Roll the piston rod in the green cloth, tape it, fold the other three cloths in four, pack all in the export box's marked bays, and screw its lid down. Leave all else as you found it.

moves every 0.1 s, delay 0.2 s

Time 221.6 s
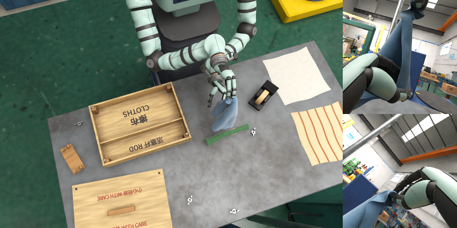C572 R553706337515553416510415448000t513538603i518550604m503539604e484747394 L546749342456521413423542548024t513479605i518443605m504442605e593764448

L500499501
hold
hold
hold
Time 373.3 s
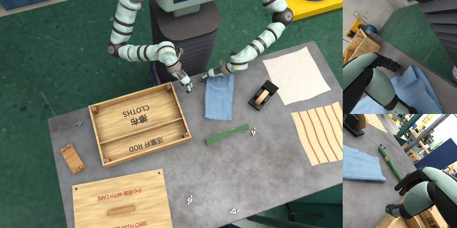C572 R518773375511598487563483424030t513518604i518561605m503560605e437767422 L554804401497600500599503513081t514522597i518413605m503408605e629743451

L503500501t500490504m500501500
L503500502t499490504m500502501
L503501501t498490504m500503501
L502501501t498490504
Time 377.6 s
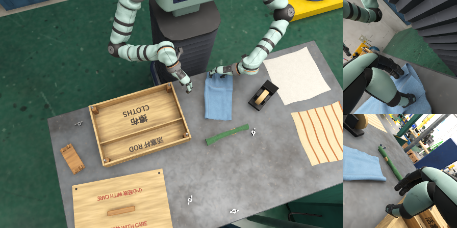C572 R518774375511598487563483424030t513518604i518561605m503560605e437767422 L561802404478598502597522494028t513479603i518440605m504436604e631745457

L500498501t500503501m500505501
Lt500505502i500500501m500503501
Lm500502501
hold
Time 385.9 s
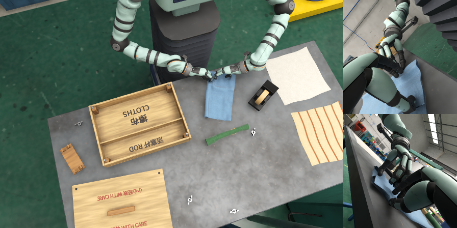C572 R550802399559579481575438477007t513530604i518550605m504549605e438772433 L567801402466594494592534518050t513492601i518430606m504429605e635748468

R499485499501501501500 L502486501500499501500t500509500
R500481498502502502500t501502500 L504480502500497500500t500502502
R502485494503505504500t502506499 L508480504500493499500t500492503
R504491491505508506500t502507499 L511484504500491499500t500491503
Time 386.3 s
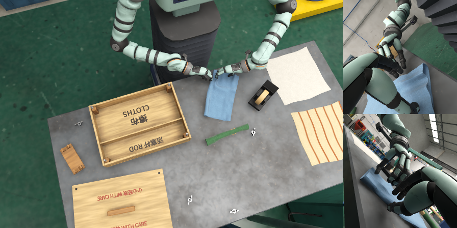C572 R550796398556581481576441473014t511523605i518550605m504549605e437771433 L569795403467594492592534522062t512503602i518430606m504429605e638745470

R502496494504506505500 L508491503500494500500t501490502
L503496501
hold
R499499500
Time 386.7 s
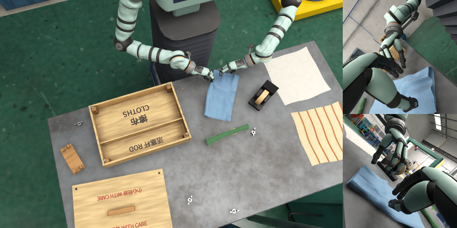C572 R551795395550585481577447466008t513528604i518549605m504549605e441774435 L572792404468594490590534529052t513494604i518430606m504429605e641741473

hold
hold
hold
hold
R499499501
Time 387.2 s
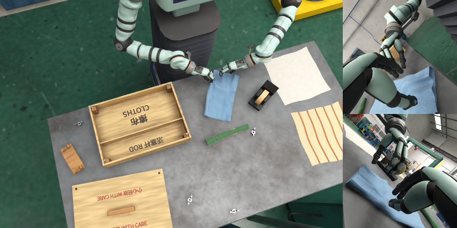C572 R551795395550584481577447466008t513529604i518549605m504549605e441774435 L572792403468594490590534528051t513492604i518430606m504429605e641741473

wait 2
R502498495503505504500t500497500i500503500m500503500 L506494502501494499500t500498500i500502500m500503500
R505498489505509508500t500492500i500509500m500509500 L513489503501489499500t500496500m500502500
R507498487506510509500t500486500i500514500m500514500 L515487504501487499500t501487499i500508499m500504499
R507498487507511509500t500483500i500517500m500515500 L515488505501487499500t500497500i500502500m500501500
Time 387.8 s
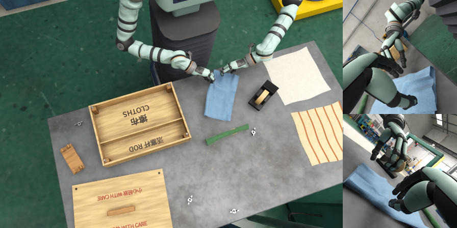C572 R551795393544588482578453459013t513526604i518552605m504552605e446775436 L575790404470595488587533536048t513491604i518431606m504431605e644739476

R507499487507511510500t500481500i500518500m500517500 L515488504501487499500t500501500i500499500
R506499486507511510500t500483500i500516500m500517500e529502493 L514488503501488498500i500497500
R506499486507511509500e525498486 L514489503500488498500
R506499486506511509500e524495483 L514488503500487499500
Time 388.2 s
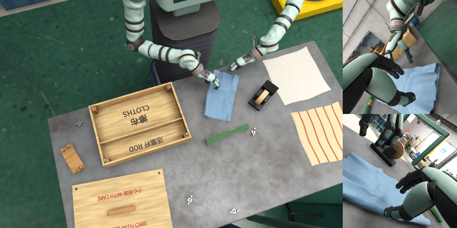C572 R555796386526596487575471440057t513504605i518575606m504574605e459777436 L583785405475595484578530555044t513488604i518432605m504432605e648731482

R506499487506511509500e524493481 L514488504501487499500
R506499487507510509500e524492480 L514488504501488498500
R506499487507510509500e525491479 L513488504501488498500
R506499487506510509500e524489480 L513488503501488499500
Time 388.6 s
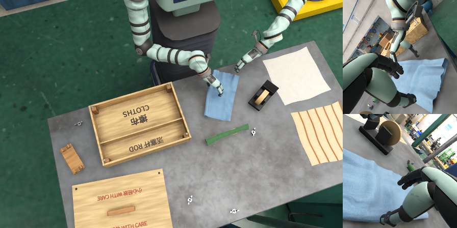C572 R557796381512599493568486428065t513500605i518578606m504578605e470775428 L589780406480596481568528568045t513489604i518432605m504432605e651723488

R504499490504508507500e518490484 L510490502500490499500
R502498494503505504500e510493489 L505494502500494499500
R500500498501502502500e503495491 L501497501
R499503500e498497492
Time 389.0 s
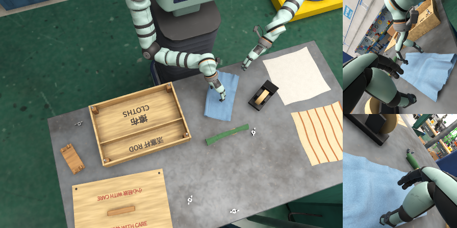C572 R559796376501600499559499420065t513500605i518578606m504578605e477771421 L594777407484596479558526577045t513489604i518432605m504432605e652720493

R499505500e495497493
R498507500e495497493
R499508501e495497493
R499508501e496497493
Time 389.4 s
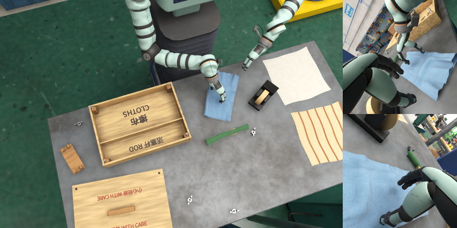C572 R559800376500600499559499419065t513500605i518578606m504578605e475769418 L594777407484596479558526577045t513489604i518432605m504432605e652720493

R499507501e496497493
R499507500e496496493
R499506500e497496493
R498503501e497496494
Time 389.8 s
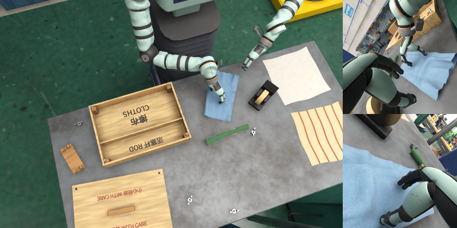C572 R559803376501600499559499419065t513500605i518578606m504578605e474768415 L594777407484596479558526577045t513489604i518432605m504432605e652720493

R498502501t500501500e498498496
hold
hold
hold
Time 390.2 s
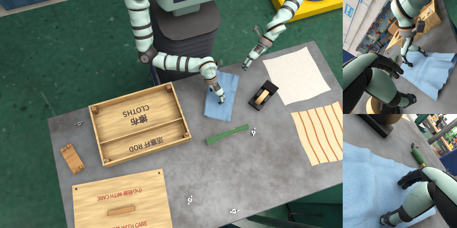C572 R559803376501600499559499419065t513500604i518578606m504578605e473767413 L594777407484596479558526577045t513489604i518432605m504432605e652720493

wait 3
Rt500502500
L498499500
hold
hold
R498502502500498500500m499500501
R497502504500496500500i500500499
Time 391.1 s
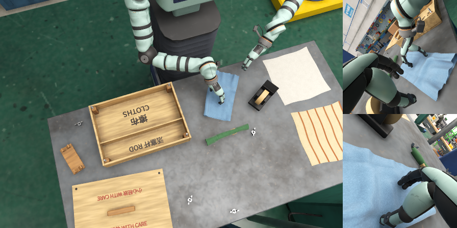C572 R559803376501600499559499419065t513500604i518578606m504578605e473767413 L594777407484596479558526577045t513489604i518432605m504432605e652721493

R496502506500493500500m500499501
R496502508500491500500
R496502509501490500500i500501500
R495502509501490500500t500499501
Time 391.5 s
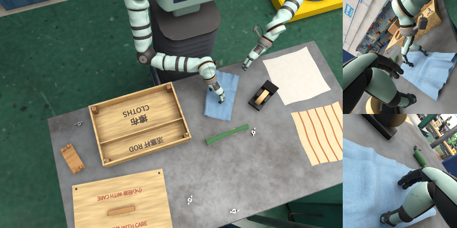C572 R559803378501600499566498425064t513502604i518578605m503580606e470767412 L594777407484596479558526577045t513489604i518432605m504432605e652721493

R495502509500490500500i500500501m501497501
R496502509500490500500m501497500
R496502509501490500500t500498500
R495503508501490500500i500499500m500499500
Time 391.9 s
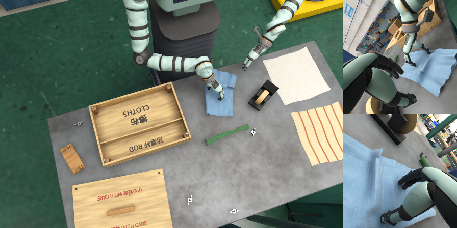C572 R558803381501600499577499436064t512502605i518578605m503578606e466766410 L594777407484596479558526577045t513489604i518432605m504432605e652721493

R495502508500490500500t501502500i500497500m500499500
R495502509500490500500t501507500i500494500m500498500
R496502509500490500500t501508500i500494500
R496502508500490499500i500495500m500497500
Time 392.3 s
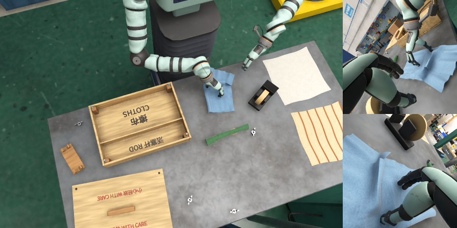C572 R556803384500600499585499448060t512504605i518576606m503578605e463764408 L594777407484596479558526577045t513489604i518432605m504432605e652721493

R497502507500493499500m500496500
R498503505501496500500t502501500i500497500m500496500
R498503503m500496500
R498502502500499499500
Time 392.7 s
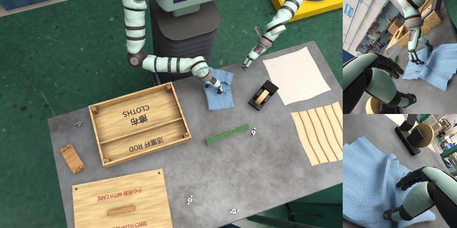C572 R555803387500600500590500457050t511509605i518571605m503574605e461763406 L594777407484596479558526577045t513489604i518432605m504432605e652721493

Rm500497500
hold
Ri500499500
hold
R498501501t502501500i500498500m500498500
R498496501t502505500i500495500m500496500 L495500501
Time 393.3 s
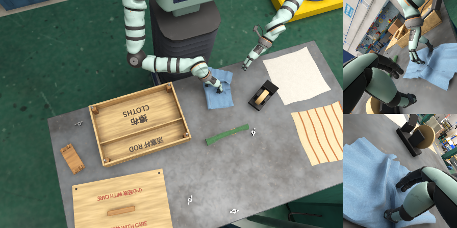C572 R555803387501600500591499458048t511510605i518569605m503571605e461762406 L594777407484596479558526577045t513489604i518432605m504432605e652721493

R499489501t502509499i500493499m500495499 L490502502
R499482499500500501500t501509499i500493499m500495499 L483505502500501500500
R499479495501499502500t500497500i500503500m501500500 L477508502500502500500
R501484491502499503500m500502501 L474509501500504500500
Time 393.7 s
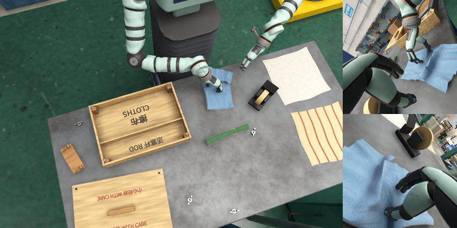C572 R555799387500600500591500458035t513517604i518563605m503566604e461761405 L590778407484596479559526577045t513489604i518432605m504432605e651725492

R501492491502499504500 L476508499500505500500
R500496495 L487504499
hold
hold
